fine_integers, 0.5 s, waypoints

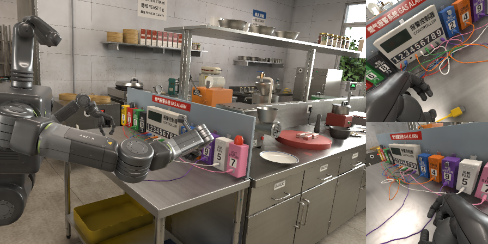R 576 18 133, -48 47 -74, 71 71 -1, 14, tips 17 27 106, 17 67 108, 6 43 74, -10 40 66, -22 39 59. L 329 520 108, 11 -14 -98, -95 -31 -7, 24, tips 15 -27 124, 24 -66 125, 6 -66 125, -10 -40 66, -21 -39 59. Base. Camera 219 -1045 526, 32 92 -21, 95 -32 6
57563,1778,13297,-9345,-22521,-3528,1353,1747,2656,10607,1745,6700,10796,618,4318,7396,-1025,4031,6611,-2158,3872,5928,32945,51961,10775,24865,-18237,2734,2391,1484,-2720,12388,2386,-6623,12536,589,-6599,12483,-974,-4028,6604,-2110,-3859,5904,0,0,0

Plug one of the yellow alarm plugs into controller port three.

57586,1764,13355,-9357,-22538,-3512,1343,1739,2640,10607,1745,6702,10790,617,4319,7407,-1032,3985,6538,-2124,3876,5936,32671,50613,10194,24069,-18394,2806,2384,1472,-2686,12392,2403,-6670,12538,591,-6596,12486,-986,-4049,6556,-2076,-3865,5906,-4,13,-1
